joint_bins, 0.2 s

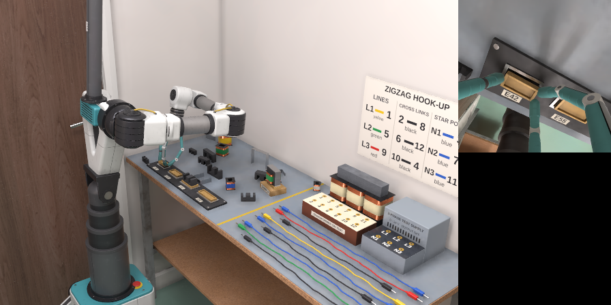R joints 89 9 -92 96 -79 93 -5, 338 103 833, -31 -7 -95, 4 -100 6, 38, tips 0 -55 199, 9 5 200, -9 5 200. Torso joints 269. Base. Camera -622 -1761 1837, 51 75 -42, 82 -57 0

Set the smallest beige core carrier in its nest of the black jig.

127 128 127 127 127 128 127 33 128 128 128 128 128 128 128 128 128 128 128 128 128
